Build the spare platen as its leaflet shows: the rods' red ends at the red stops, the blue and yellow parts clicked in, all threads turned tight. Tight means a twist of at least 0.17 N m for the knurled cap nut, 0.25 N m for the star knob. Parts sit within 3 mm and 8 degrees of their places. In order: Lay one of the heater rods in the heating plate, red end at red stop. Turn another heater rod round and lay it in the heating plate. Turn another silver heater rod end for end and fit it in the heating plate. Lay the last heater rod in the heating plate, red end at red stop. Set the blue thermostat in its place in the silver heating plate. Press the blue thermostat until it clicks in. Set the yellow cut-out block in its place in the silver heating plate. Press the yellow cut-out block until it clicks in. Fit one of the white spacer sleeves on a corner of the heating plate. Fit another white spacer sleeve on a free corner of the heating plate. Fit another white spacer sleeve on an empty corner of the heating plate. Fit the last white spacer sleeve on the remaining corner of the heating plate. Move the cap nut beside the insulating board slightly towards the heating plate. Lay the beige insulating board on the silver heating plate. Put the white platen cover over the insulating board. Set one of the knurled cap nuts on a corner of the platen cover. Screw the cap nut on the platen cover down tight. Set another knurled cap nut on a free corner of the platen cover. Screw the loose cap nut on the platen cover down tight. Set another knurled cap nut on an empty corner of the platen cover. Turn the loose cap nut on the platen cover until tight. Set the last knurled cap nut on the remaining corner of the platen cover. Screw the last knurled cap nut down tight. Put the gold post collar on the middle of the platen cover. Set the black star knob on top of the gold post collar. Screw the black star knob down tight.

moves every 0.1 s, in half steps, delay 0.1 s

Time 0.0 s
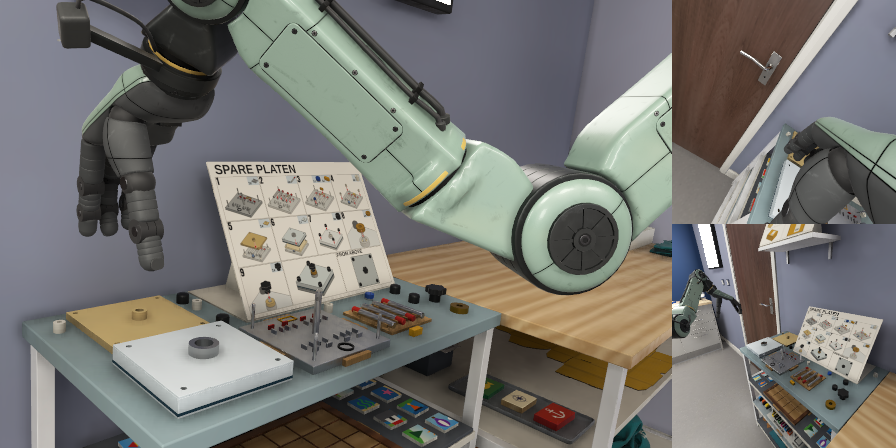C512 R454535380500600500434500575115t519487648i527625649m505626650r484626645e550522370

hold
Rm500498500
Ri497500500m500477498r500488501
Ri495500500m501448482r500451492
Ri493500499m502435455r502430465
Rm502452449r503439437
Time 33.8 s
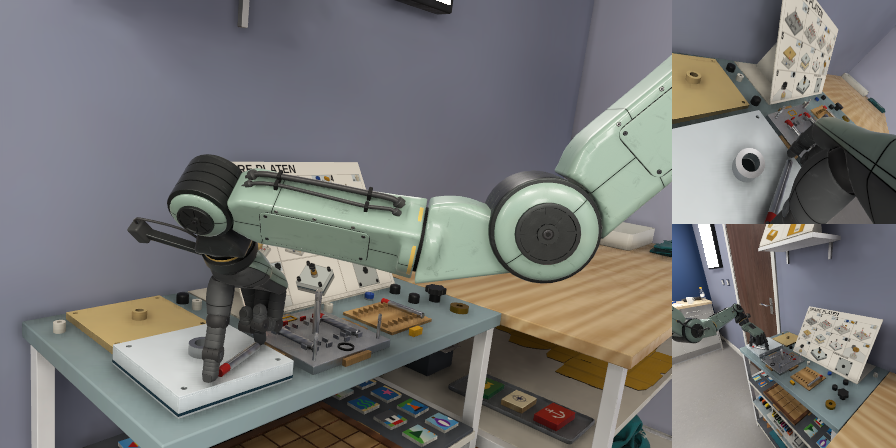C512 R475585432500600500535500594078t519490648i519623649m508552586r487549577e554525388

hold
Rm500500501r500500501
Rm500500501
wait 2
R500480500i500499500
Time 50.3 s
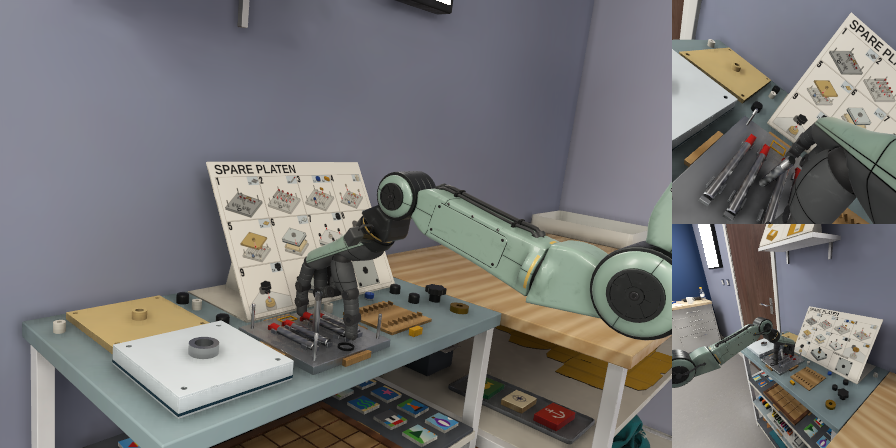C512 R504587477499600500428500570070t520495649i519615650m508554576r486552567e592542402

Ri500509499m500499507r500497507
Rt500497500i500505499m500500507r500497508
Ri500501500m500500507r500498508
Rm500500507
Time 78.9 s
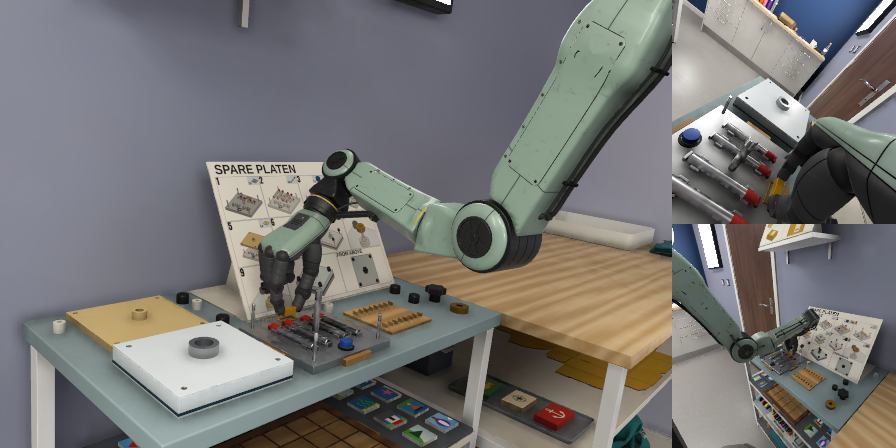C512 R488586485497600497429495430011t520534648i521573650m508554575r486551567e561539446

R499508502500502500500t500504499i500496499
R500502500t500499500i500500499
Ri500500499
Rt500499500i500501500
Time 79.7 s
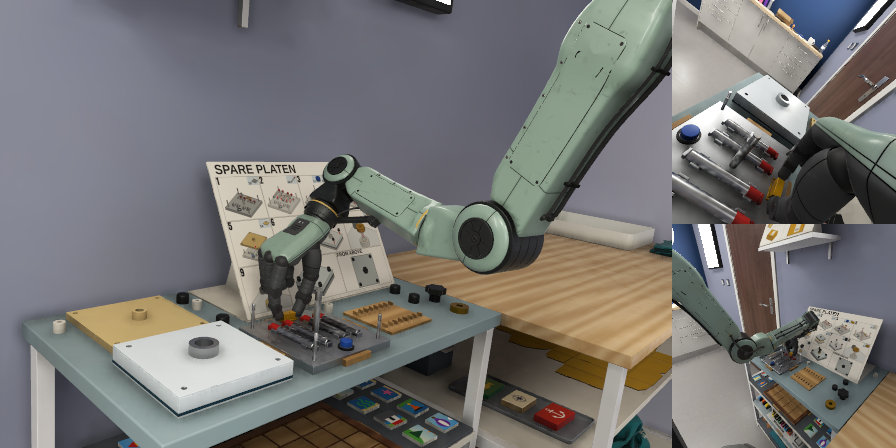C512 R488588485497600497428495431016t520530649i521577650m508554575r486551567e562540445

Rt500499500m500498509r500499506
Rt500502500m500499509r500499507
Rm500498505r500499506
Rm500499504r500499505
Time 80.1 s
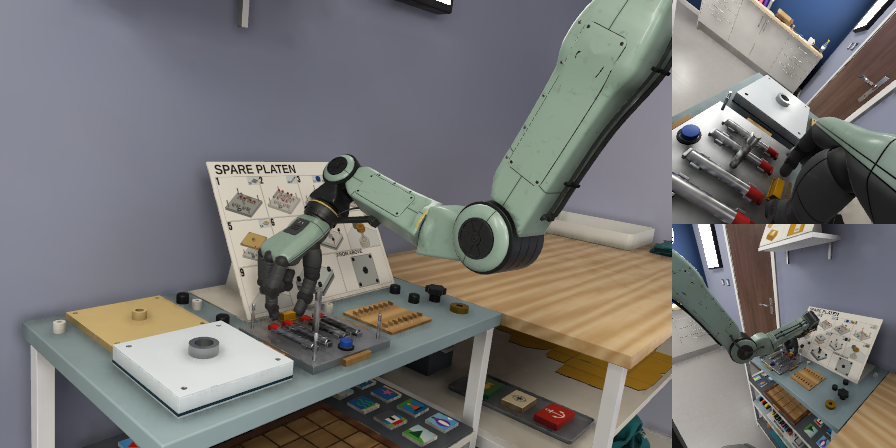C512 R488588485497600497428495431019t520529649i520583650m508551586r487549577e562540445

R500492500m500500503r500499503
R500486500
R500482500
R500484500m499501501
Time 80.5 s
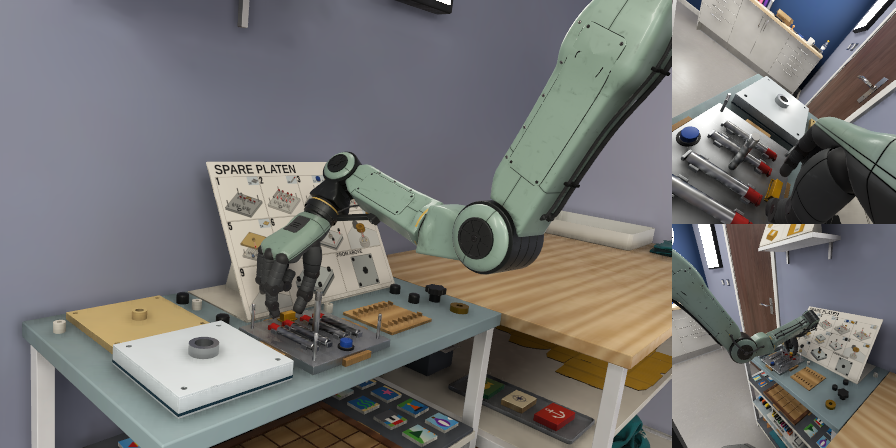C512 R488585485497600497428495431018t520530649i520583650m508551588r487548580e562539445

R500490500
hold
Rm500501501
hold
Rt500501500i500498500
Rt500505500i501495500
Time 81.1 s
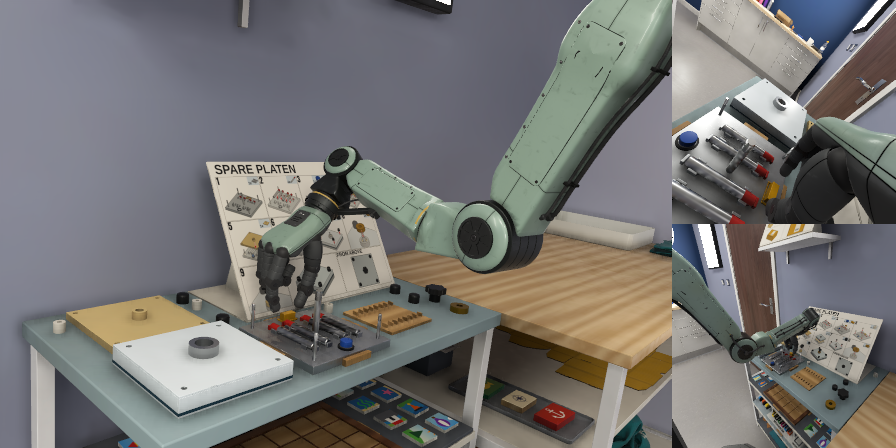C512 R488584485497600497428495431018t520530649i520582650m508552590r487548580e561539446

R500502500
R502502501t500504500i501495500
R502502501t500504500i500495500
R502502501i500495500
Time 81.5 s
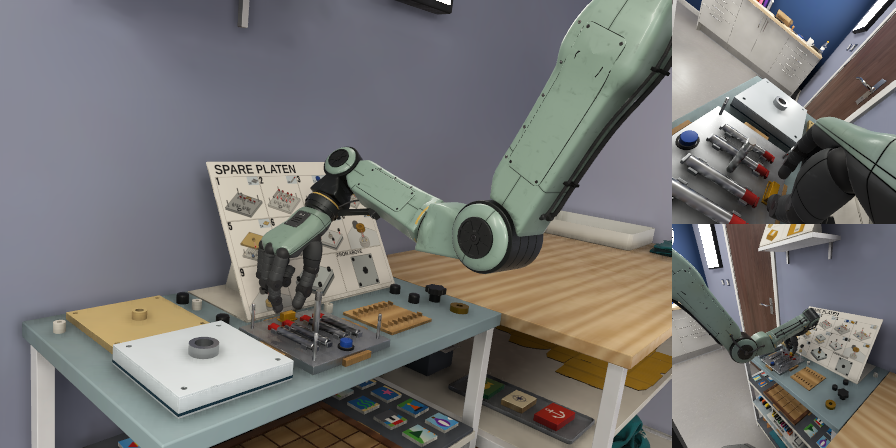C512 R488584485497600497428495431011t520535649i521577650m508552590r487548580e562539446

R500502503t500504500i500495500
R500502503t499504500i500495500
Rt499504500i500495500
Rt500504500i501495500
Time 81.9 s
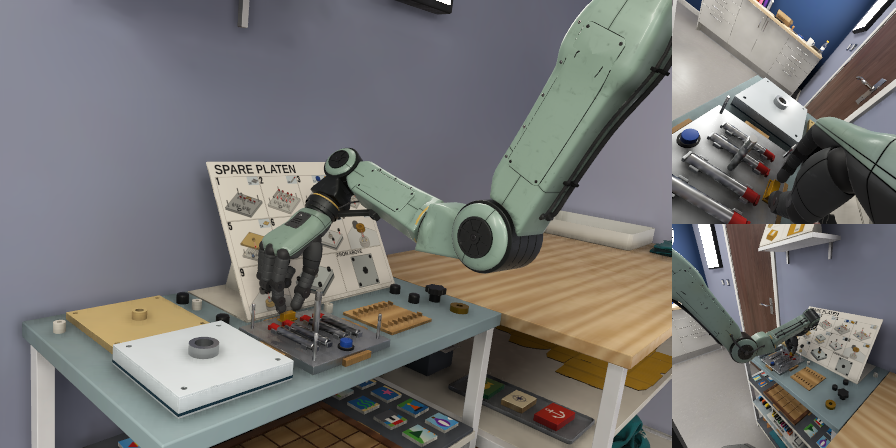C512 R488585486497600497428495431002t519540649i521570650m508552590r487548580e561539446

R500502500t500504500i501495500
R500506500t500504500i501495500
R500512500t500504500i500495500
R502516501t500505500i500499500
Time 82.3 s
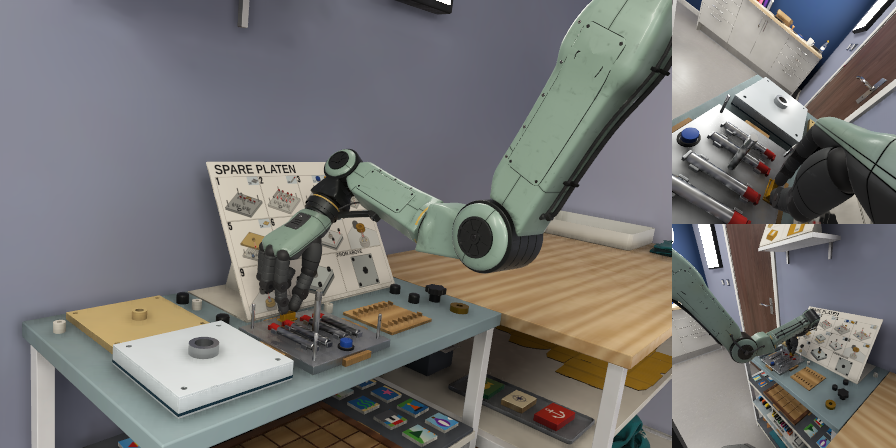C512 R488585486496600497428495431000t519543649i522567651m508552590r487548580e561539446

R500524500t500505500i500500499
R500528500t500506500
R500532500t500503499i501493498
Rt501508497i502486497m500500497r500500498
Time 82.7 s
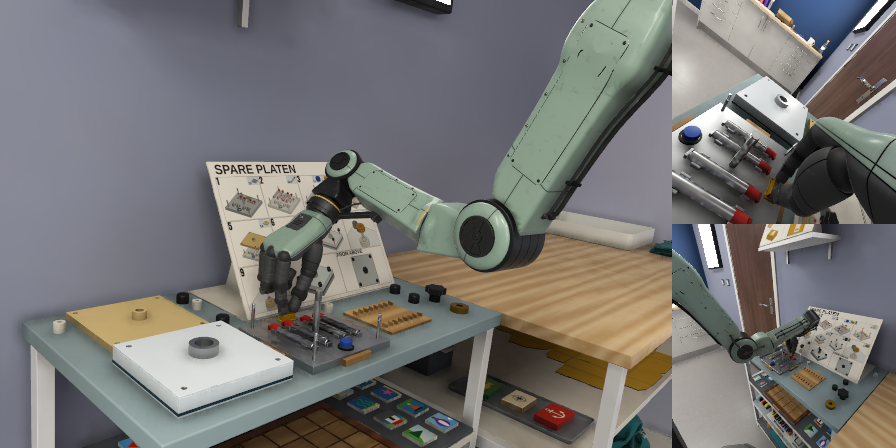C512 R488586486496600498428495431000t519547649i522570651m508552590r487548580e561539446

R497530498t501513495i503480494m500499496r500500496
R498522499498500499500t502516495i504479493
R500512500t502514495i503481493m500500497
R501504498t501507497i501489496m500500499
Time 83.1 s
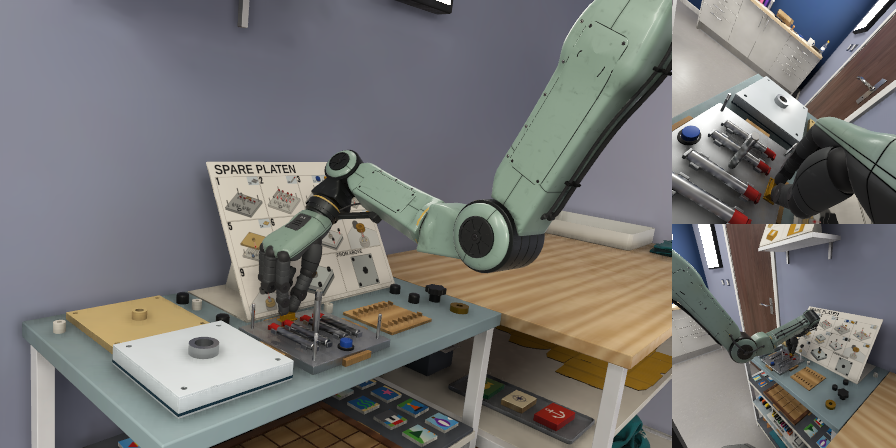C512 R488586486496600497428495431000t520547649i523567651m508552586r487548576e561539446

R502496497t500493499i499504498m500501502r500500502
Rt500484500i498514499m500500504r500500504
R500496500t500483501i498517499
Ri498514500m500500502
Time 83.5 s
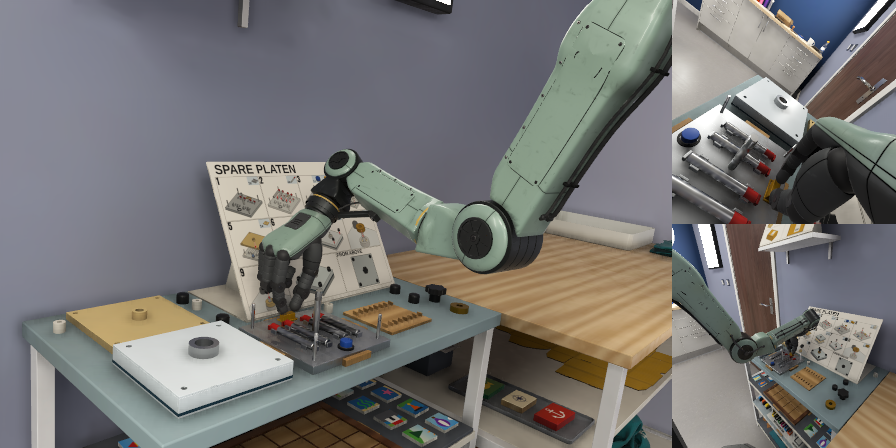C512 R488585486496600497428495431012t520534648i521578650m508552589r487548579e562539446

R500498500t500495500i499505500
R500498500t500499500
hold
hold
hold
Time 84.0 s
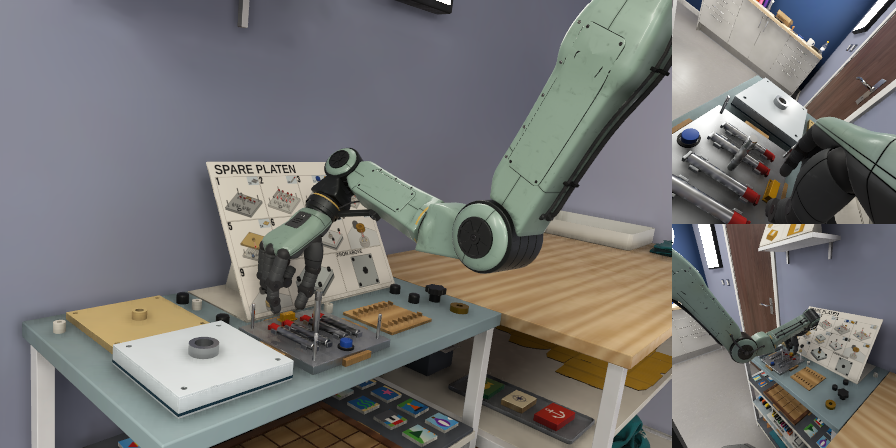C512 R488585486496600497428495431019t519529649i520583650m508552589r487548580e562539446

R500506500
R500512500t500503500i500498500
R500516500t500506500i500495500
R500516500
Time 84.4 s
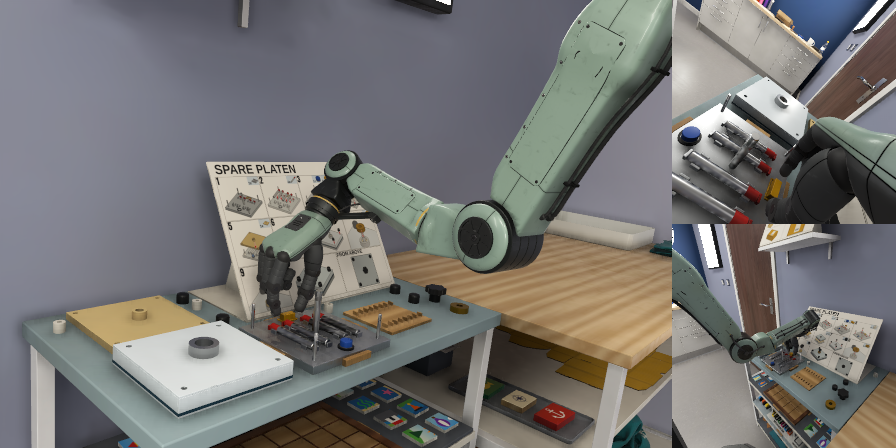C512 R488587486496600497428495431016t519532649i520581650m508552589r487548580e562539446

Rt500505500i501495500
Rt500504500i501495500
Rt500504500i501495500
Rt500504499i500495499r500500499
Rt501510497i501490497m500500497r500500497
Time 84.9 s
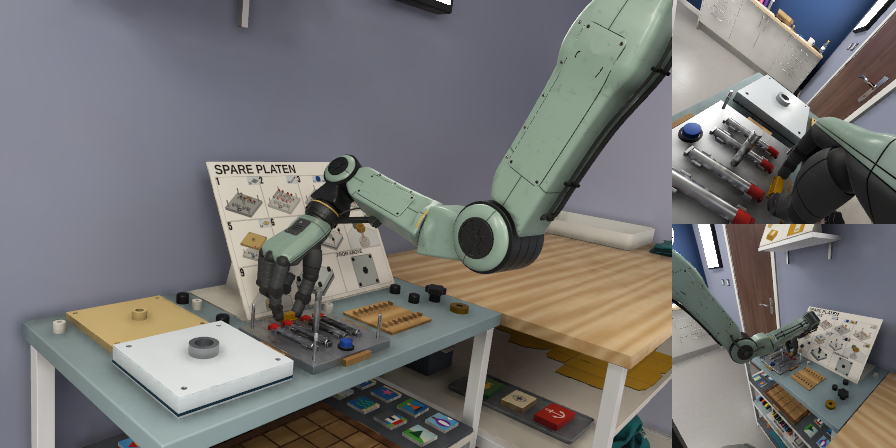C512 R488588486496600497428495431010t520536649i521577651m508552589r487548579e562539446

Rt501515495i502485495m500500496r500500496
hold
R500498500t501516495i502484495m500500496r500500497
R500496500m500500496r500500497
R500494500m500500496r500500497
